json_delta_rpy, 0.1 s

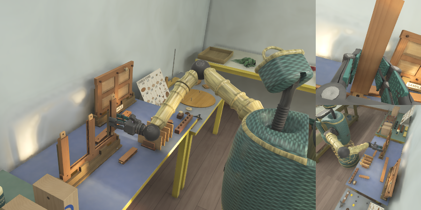R 834 -57 195, 100 -1 -1, -1 -100 0, 41. Base. Camera 88 1049 995, 36 -81 -46, -89 -45 8

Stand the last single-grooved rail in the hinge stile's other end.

{"arm": {"position": {"x": 0.7, "y": 0.4, "z": -2.9}, "grip": 0.24}}
